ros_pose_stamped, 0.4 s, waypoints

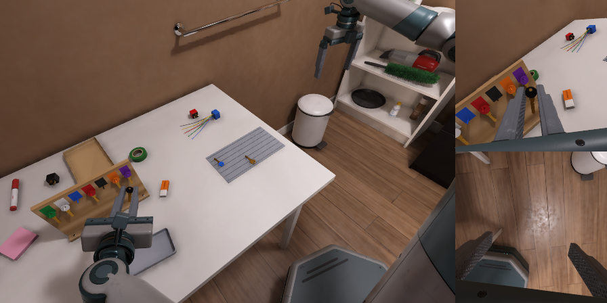R 689 -209 164, 0 0 -100, 0 -100 0, 128. L 451 607 151, 94 -10 -33, -21 -93 -30, 19. Base. Camera 46 458 655, 64 -20 -74, -37 -93 -6
right_pose: {position: {x: 0.6886, y: -0.2086, z: 0.1636}, orientation: {x: 1.000, y: 0.000, z: -0.001, w: 0.001}}
right_gripper: {position: 0.1280}
left_pose: {position: {x: 0.4506, y: 0.6066, z: 0.1508}, orientation: {x: -0.798, y: 0.176, z: -0.574, w: 0.062}}
left_gripper: {position: 0.0192}
base: {forward: 0.0000, left: 0.0000, turn_left: 0.000}

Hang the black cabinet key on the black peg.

right_pose: {position: {x: 0.6885, y: -0.2088, z: 0.1635}, orientation: {x: 1.000, y: 0.000, z: -0.001, w: 0.000}}
left_pose: {position: {x: 0.4495, y: 0.6526, z: 0.1476}, orientation: {x: -0.783, y: -0.057, z: -0.615, w: 0.076}}
left_gripper: {position: 0.0125}
base: {forward: 0.0000, left: 0.0001, turn_left: 0.000}
